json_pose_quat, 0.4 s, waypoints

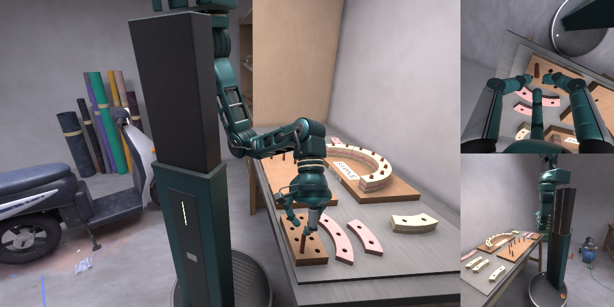R -143 -389 143, 0 1 -100, 91 42 0, 22, tips 0 -19 152, 17 10 152, -17 10 152. Base. Camera -622 -445 573, 79 44 -43, 47 -88 -5
{"arm": {"position": [-0.143, -0.389, 0.143], "rotation": [0.001, -0.537, -0.843, -0.003], "gripper": 0.022, "thumb": [0.000, -0.019, 0.152], "index": [0.017, 0.010, 0.152], "middle": [-0.017, 0.010, 0.152]}, "base": [0.000, 0.000, 0.000]}

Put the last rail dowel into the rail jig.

{"arm": {"position": [-0.144, -0.390, 0.103], "rotation": [0.002, -0.536, -0.844, -0.002], "gripper": 0.023}}
